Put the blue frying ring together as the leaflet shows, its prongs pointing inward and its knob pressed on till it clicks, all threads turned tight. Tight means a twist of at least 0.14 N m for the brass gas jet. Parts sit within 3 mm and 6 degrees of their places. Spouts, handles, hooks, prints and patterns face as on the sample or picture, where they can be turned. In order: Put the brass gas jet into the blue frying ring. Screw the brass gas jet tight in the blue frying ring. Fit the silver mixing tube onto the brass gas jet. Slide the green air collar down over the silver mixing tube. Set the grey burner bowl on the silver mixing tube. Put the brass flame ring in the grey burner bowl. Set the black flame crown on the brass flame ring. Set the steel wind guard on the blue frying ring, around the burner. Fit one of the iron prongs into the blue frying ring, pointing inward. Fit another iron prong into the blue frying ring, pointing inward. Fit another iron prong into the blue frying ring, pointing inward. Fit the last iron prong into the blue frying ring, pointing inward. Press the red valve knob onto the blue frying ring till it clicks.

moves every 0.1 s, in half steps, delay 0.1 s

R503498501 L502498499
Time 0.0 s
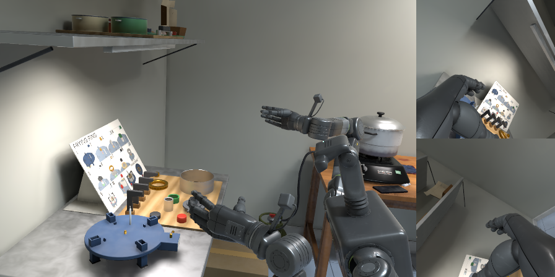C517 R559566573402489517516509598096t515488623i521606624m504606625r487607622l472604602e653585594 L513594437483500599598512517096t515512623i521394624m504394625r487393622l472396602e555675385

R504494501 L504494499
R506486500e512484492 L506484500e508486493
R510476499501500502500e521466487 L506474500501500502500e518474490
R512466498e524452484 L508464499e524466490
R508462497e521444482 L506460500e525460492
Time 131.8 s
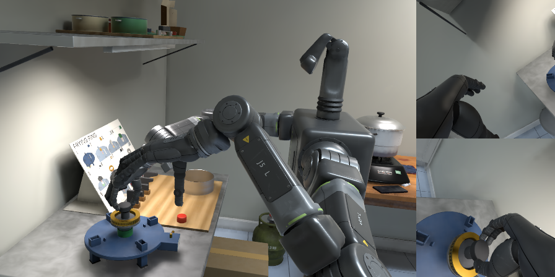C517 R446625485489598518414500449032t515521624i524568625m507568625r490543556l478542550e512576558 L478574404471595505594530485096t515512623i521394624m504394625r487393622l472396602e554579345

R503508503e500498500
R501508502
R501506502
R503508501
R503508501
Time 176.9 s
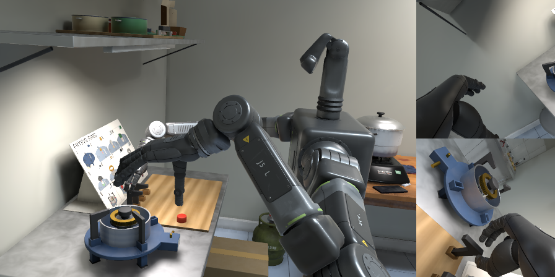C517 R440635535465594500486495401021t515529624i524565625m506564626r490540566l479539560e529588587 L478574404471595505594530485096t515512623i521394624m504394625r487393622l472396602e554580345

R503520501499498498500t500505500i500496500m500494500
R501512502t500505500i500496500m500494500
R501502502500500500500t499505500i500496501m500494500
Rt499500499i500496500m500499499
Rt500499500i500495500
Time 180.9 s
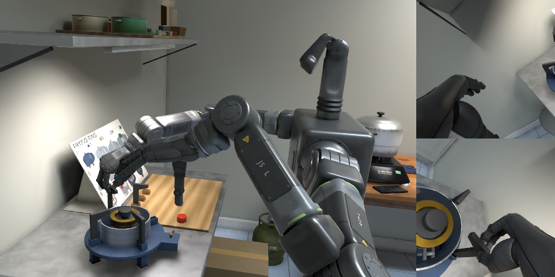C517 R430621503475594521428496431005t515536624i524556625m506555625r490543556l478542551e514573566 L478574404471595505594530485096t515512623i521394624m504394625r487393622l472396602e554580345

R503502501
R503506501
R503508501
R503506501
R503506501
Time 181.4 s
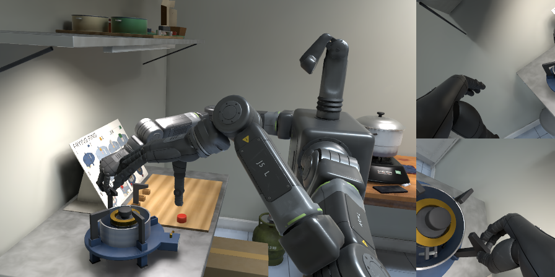C517 R430623503474594520429496430005t515536624i524556625m505555625r490543556l478542551e514574566 L478574404471595505594530485096t515512623i521394624m504394625r487393622l472396602e554580345

R503508503
R503508503
R503508501
R503508501
R503508501e499498498
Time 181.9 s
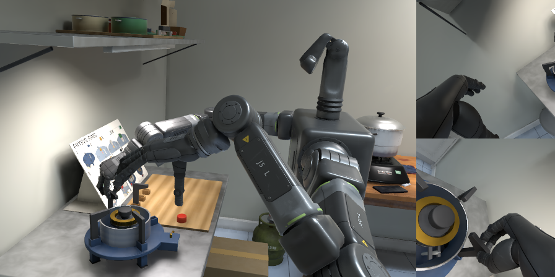C517 R430626503474595520429496430005t515536624i524556625m505555625r490543556l478542551e515576566 L478574404471595505594530485096t515512623i521394624m504394625r487393622l472396602e554580345

R503506501
R503506501
hold
hold
hold
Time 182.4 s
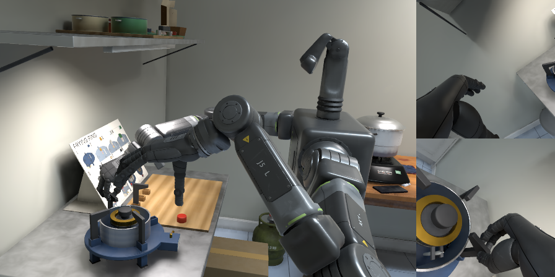C517 R431628503474594520429496430005t515536624i524556625m505555625r490543556l478542551e514576566 L479574404471595505594530485096t515512623i521394624m504394625r487393622l472396602e554580345

hold
Rt500508498i499496499m500496498
Rt501500500i500499500m500499500
Rt500499500i500501500m500501500
Rt500499500i500502500m500502500
Rt500499500i500503500m500502500
Rt500498500i500503500m500503500
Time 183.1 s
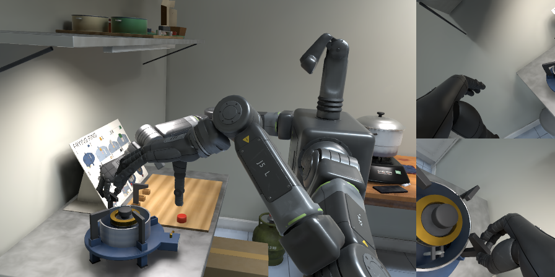C517 R431628503474595520429496430009t515533624i524558626m505557625r490543556l478542551e514576566 L478574404471595505594530485096t515512623i521394624m504394625r487393622l472396602e554580345

R503498501t500494500i500507500m500507500r500499504l501498502
Rt500495500m500507500l500499503
Rr500498507l500498505
Rl500499504
Rm501501501r500501503
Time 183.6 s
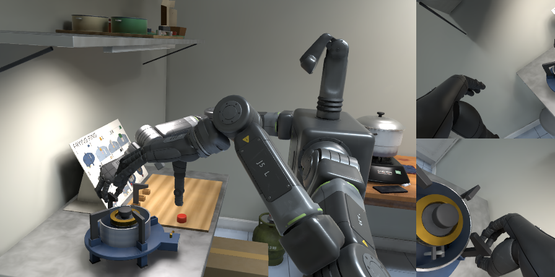C517 R431628503474595520429496430022t515528624i524565626m505565625r490541560l478540554e515576566 L478574404471595505594530485096t515512623i521394624m504394625r487393622l472396602e554580345

Rr500500502l501500502
R503490501r500500502
R503474501l501500502
R504462511501498502500
R510460528499492504500r500499501
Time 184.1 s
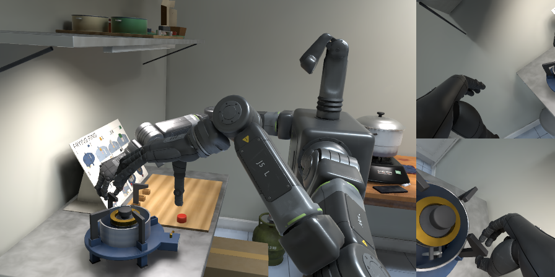C517 R431625503474594520429496430023t515528624i524565626m506566626r490541565l479539559e514575566 L478574404471595505594530485096t515512623i521394624m504394625r487393622l472396602e554580345

R516470552500484506500
R523484577501476508500
R525498589501470510500e546506577
R525504589501466510500e551510573
R524508585502466506500e546516558
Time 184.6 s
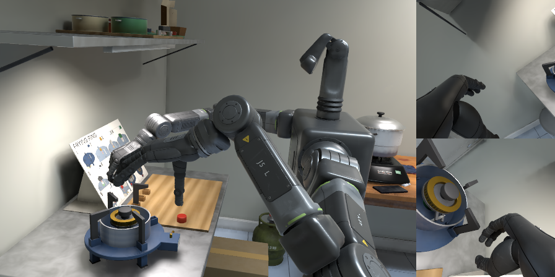C517 R435620520464592515445492417023t515528624i524565626m506566626r490540566l479539559e523574581 L478574404471595505594530485096t515512623i521394624m504394625r487393622l472396602e554580345

R523510583503466501500e542520547
R521514582502464499500e534520535
R521520584502464495500e525526523
R518528581503466490500e516528509
R516538569501470491500e506526500
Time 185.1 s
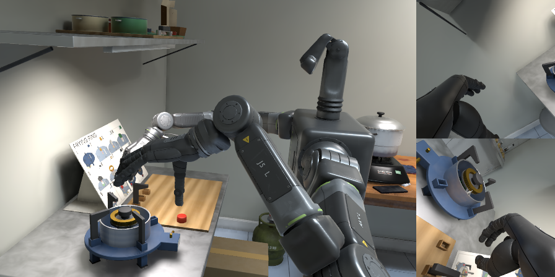C517 R440625541461592504474494404023t515528624i524565626m506566626r490540566l479539559e533579593 L479574404471595505594530485096t515512623i521394624m504394625r487393622l472396602e554580345

R511542549502480493500
R508538527502490495500
R506526511501494497500
R503510503
hold
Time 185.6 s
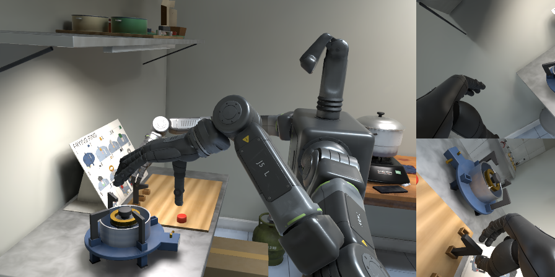C517 R443634550465594500487495401023t515528624i524565626m506566626r490540566l479539559e534585593 L478574404471595505594530485096t515512623i521394624m504394625r487393622l472396602e554580346

hold
R500508500t500503500i500496500m500496500
R499516498t500505500i500494500m500494500
R500522500500502500500t500505500i500494500m500494500
R500518500t500505500i500493500m500494500
R503510501t500505500i500493500m500494500
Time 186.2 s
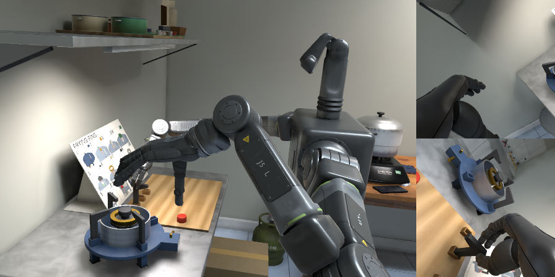C517 R442637550466594500486495401013t515532625i524560626m506560626r490540566l479539559e534587592 L478574404471595505594530485096t515512623i521394624m504394625r487393622l472396602e554580345

R503502501t500505500i500493499m500494499
Rt500502499i499497499m500498499
Rt501509497i499496498m499496498r500500499l500500499
Rt502516494i498493497m499494496r500500497l500500497
Rt502519493i498491496m499492495
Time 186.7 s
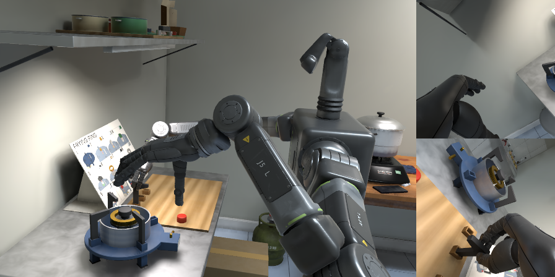C517 R442639550465594500486495401006t515534625i524555626m506556626r490540566l479539559e534588592 L479574404471595505594530485096t515512623i521394624m504394625r487393622l472396602e554580345

Rm500492496r500500497l501501497
Rt502517494r500500497
R503496501i498491497l501501498
R503482501r500500497l500500498
R501464502
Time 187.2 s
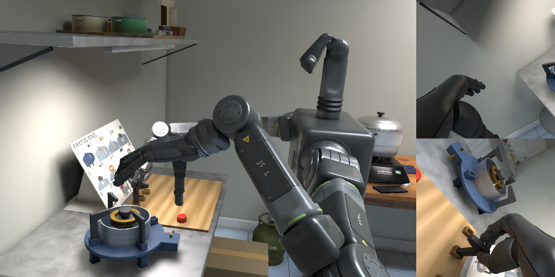C517 R442639550466594500486495401005t515535624i524555625m507556625r490540561l479540555e534588592 L478574404471595505594530485096t515512623i521394624m504394625r487393622l472396602e554580345

R502450499r500501497l500500498
R504448494500504500500e503474509
R508458487500514500500e507472514
R513470476500526500500r500501499l500501499e513474519
R515476471500534500500
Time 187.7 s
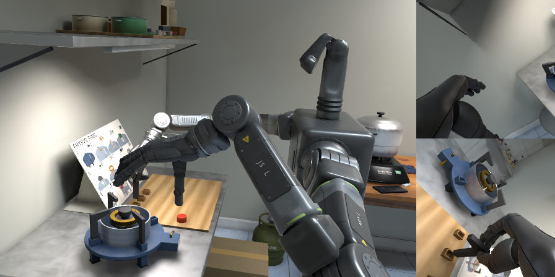C517 R443629548466594502481495402005t515535624i524555626m507556625r490541558l479541552e534582594 L478574404471595505594530485096t515512623i521394624m504394625r487393622l472396602e554580345

R516480467498536501500
R515482469498538501500r500501499
R515486469500538500500
R513486472500538500500
R513488472497538499500
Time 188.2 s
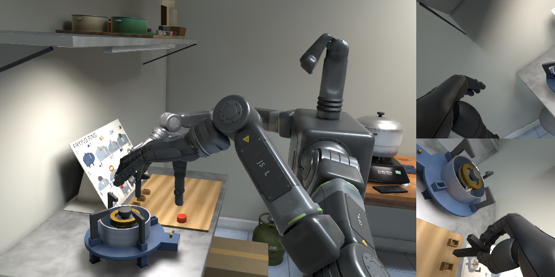C517 R446624541468594513450495413005t515535624i524555626m507556625r490542556l478541551e537576597 L478574404471595505594530485096t515512623i521394624m504394625r487393622l472396602e554580345

R511490473497540499500
R511490473500540500500
R512490474500538500500
R510490475500538500500
R510490475500540500500e474492475
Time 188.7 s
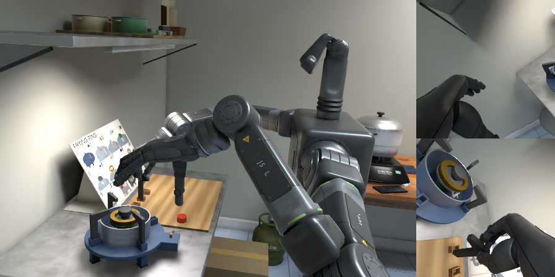C517 R450622533475594523423495436005t515535624i524555626m507556625r490542556l478541551e534573595 L478574404471595505594530485096t515512623i521394624m504394625r487393622l472396602e554580345

R510490475500540500500e474490473
R511490477498540501500
R511492477498538501500
R511494477499538498500
R511492477499538498500
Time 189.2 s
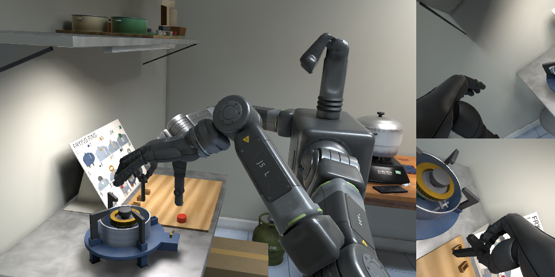C517 R452620527484594530406495467005t515535624i524555626m507556625r490542556l478541551e527572587 L478574404471595505594530485096t515512623i521394624m504394625r487393622l472396602e554580346

R511490477500538500500
R511492477500538500500
R511492477500538500500e469492449
R511492477500538500500e470492447
R511492477500536500500e472496444
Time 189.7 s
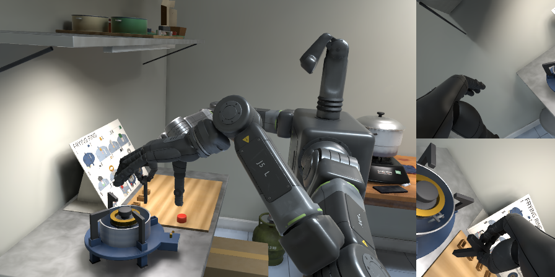C517 R455619520496594533400495503005t515535624i524555626m507556625r490542556l478541551e518572575 L478574404471595505594530485096t515512623i521394624m504394625r487393622l472396602e554580345

R511492477500536500500t503517494r499501499e477500447
R511492477500538500500e477502442
R512492474500538500500e480488443
R514498474499538498500e482470443
R513492472500538500500e482462436
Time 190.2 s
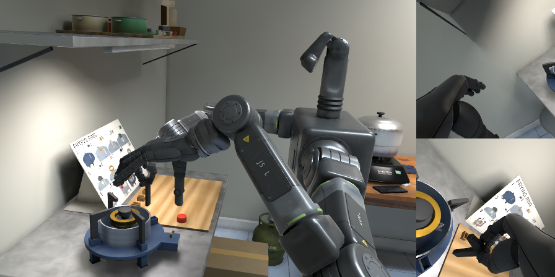C517 R458618514508594532407495537005t515535624i524555626m507556625r490543556l478542551e512571561 L478574404471595505594530485096t515512623i521394624m504394625r487393622l472396602e554580346

R513492472500538500500e487460439
R515496471500536500500e490470438 Le498504501
R515492469500534500500e491484439
R515502471499530498500e492502448
R513506476500522500500
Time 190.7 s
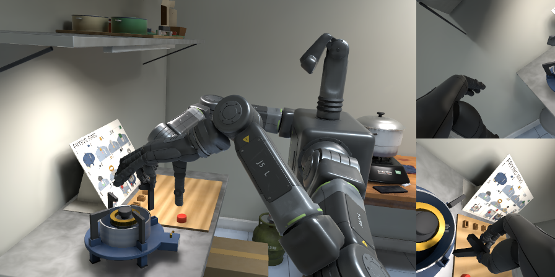C517 R462617505519594528425495566005t515535624i524555626m507556625r490543556l478542551e509563545 L479574404471595505594530485096t515512623i521394624m504394625r487393622l472396602e554580345

R510512486500512500500
R506508494
hold
hold
hold
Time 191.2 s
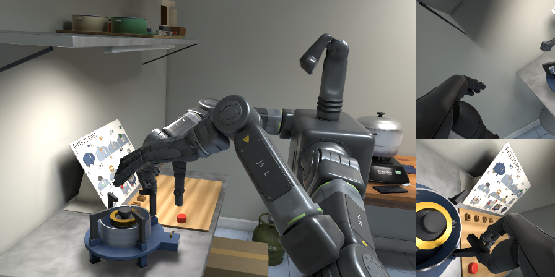C517 R464619501522594525433496574005t515535624i524555626m507556625r490543556l478542551e508565539 L478574404471595505594530485096t515512623i521394624m504394625r487393622l472396602e554580345

R503498501
R503498501501502502500
R503500503
R501502504499502503500
R502502506497504503500
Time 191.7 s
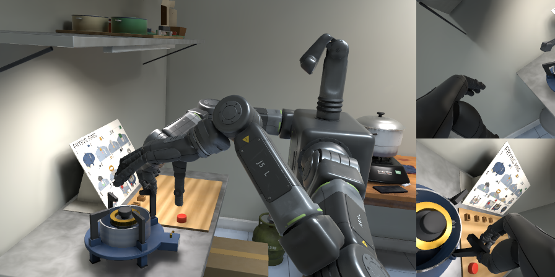C517 R464620501521594525434495575005t515535624i524555626m507556625r490543556l478542551e508565539 L478574404471595505594530485096t515512623i521394624m504394625r487393622l472396602e554580345

R503500503499504503500
R503502503499502503500
R503504501
R503506501
R503508501
